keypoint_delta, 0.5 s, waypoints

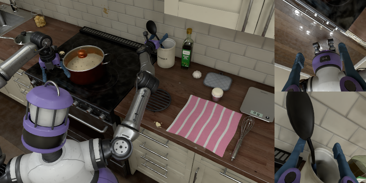R 83 856 1317, 51 0 86, 84 -20 -50, 80. L -449 759 863, 0 100 0, 98 0 22, 100. Camera 1056, -5 72 70, 100 7 0

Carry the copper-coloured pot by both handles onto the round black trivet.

R440500397499500500499500500 L500500500
